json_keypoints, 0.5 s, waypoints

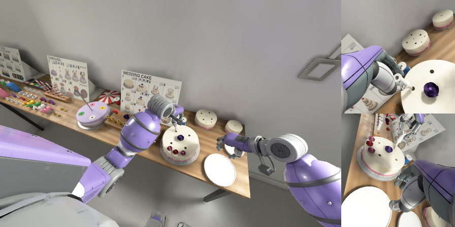R 385 -132 138, 0 0 -100, 50 86 0, 38, tips 15 21 124, 24 73 125, 6 73 125, -10 40 66. L 453 123 160, 0 0 -100, -98 21 0, 13, tips 15 -32 124, 24 -60 126, 6 -60 125, -11 -42 56. Base. Head 20 48. Camera 99 27 636, 63 23 -74, 34 -94 0
{"right": {"points": [385.3, -131.8, 257.8, 370.5, -156.4, 137.8, 399.5, -106.7, 137.8], "thumb": [15.3, 20.6, 124.2], "index": [23.6, 73.0, 125.3], "middle": [6.1, 73.4, 125.2], "ring": [-10.2, 40.2, 66.3]}, "left": {"points": [452.4, 122.1, 280.5, 436.5, 126.0, 160.5, 468.8, 119.1, 160.5], "thumb": [14.6, -31.9, 124.3], "index": [23.6, -59.7, 126.0], "middle": [6.3, -60.1, 125.1], "ring": [-10.7, -42.3, 55.9]}, "base": [0.0, 0.0, 0.000], "head": [0.351, 0.839]}

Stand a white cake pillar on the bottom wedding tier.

{"right": {"points": [385.3, -131.8, 257.7, 370.3, -156.6, 137.7, 399.6, -106.5, 137.7], "thumb": [15.5, 20.6, 124.2], "index": [23.7, 72.8, 125.0], "middle": [6.1, 73.2, 125.2], "ring": [-9.7, 40.2, 66.2]}, "left": {"points": [450.1, 126.7, 276.0, 440.9, 124.9, 155.9, 461.0, 120.5, 156.2], "thumb": [16.5, -43.6, 121.2], "index": [22.3, -52.5, 123.7], "middle": [6.1, -55.2, 123.1], "ring": [-10.7, -42.4, 55.9]}, "base": [0.0, 0.1, 0.000]}
